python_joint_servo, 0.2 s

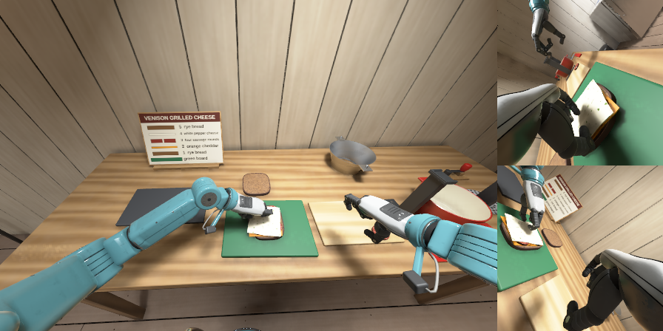R joints 32 79 -44 143 30 -49 43, 413 -241 152, 32 0 -95, 82 50 28, 34, tips 15 13 110, 15 81 111, 6 44 74. L joints 36 27 -47 105 58 -56 -41, 458 26 44, 30 -16 -94, -10 97 -20, 14, tips 17 -27 106, 17 -68 108, 6 -43 74. Torso joints 348. Base. Camera 138 12 553, 75 10 -66, 14 -99 0
right.servo_j([0.563, 1.373, -0.761, 2.494, 0.517, -0.860, 0.748])
right.gripper.move(0.034)
right.move_thumb(0.015, 0.013, 0.110)
right.move_index(0.015, 0.081, 0.111)
right.move_middle(0.006, 0.044, 0.074)
left.servo_j([0.634, 0.479, -0.815, 1.832, 1.009, -0.983, -0.710])
left.gripper.move(0.014)
left.move_thumb(0.017, -0.027, 0.106)
left.move_index(0.017, -0.068, 0.108)
left.move_middle(0.006, -0.043, 0.074)
torso.move(0.348)
base.move(0.000, 0.000, 0.000)

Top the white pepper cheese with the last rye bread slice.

right.move_thumb(0.015, 0.014, 0.109)
left.servo_j([0.639, 0.496, -0.806, 1.854, 1.022, -0.996, -0.702])
left.move_thumb(0.017, -0.026, 0.106)
left.move_index(0.017, -0.067, 0.108)
left.move_middle(0.006, -0.044, 0.074)
